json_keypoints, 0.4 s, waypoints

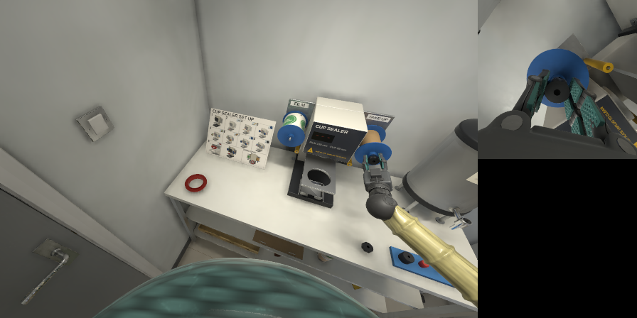R 685 -527 299, 95 -31 0, 26 80 -53, 38. Base. Camera 130 5 840, 70 5 -72, 7 -100 0
{"arm": {"points": [571.4, -489.7, 299.4, 677.8, -550.4, 314.8, 693.1, -503.6, 283.7]}, "base": [0.0, 0.0, 0.000]}

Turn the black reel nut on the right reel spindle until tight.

{"arm": {"points": [570.4, -490.3, 298.5, 676.0, -553.1, 291.5, 692.7, -502.7, 304.2]}, "base": [0.1, 0.0, 0.000]}
